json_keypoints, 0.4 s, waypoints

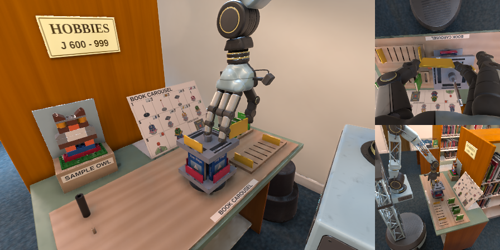R 420 -33 252, -8 -1 -100, 22 97 -2, 78, tips 0 -53 176, 30 98 175, 0 48 178, -30 96 175. Camera 182 450 499, 62 -66 -43, -74 -67 -5
{"arm": {"points": [428.8, -31.9, 371.3, 408.7, -80.5, 252.8, 430.4, 15.1, 250.4], "thumb": [0.0, -52.9, 175.7], "index": [30.3, 98.2, 175.5], "middle": [0.0, 48.4, 177.9], "ring": [-30.3, 96.1, 175.4]}}

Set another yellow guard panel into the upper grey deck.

{"arm": {"points": [443.2, 21.8, 357.6, 436.8, -21.4, 238.3, 447.6, 61.2, 236.9], "thumb": [0.0, -36.6, 173.9], "index": [30.3, 98.1, 175.5], "middle": [0.0, 24.3, 174.0], "ring": [-30.3, 95.3, 175.7]}}
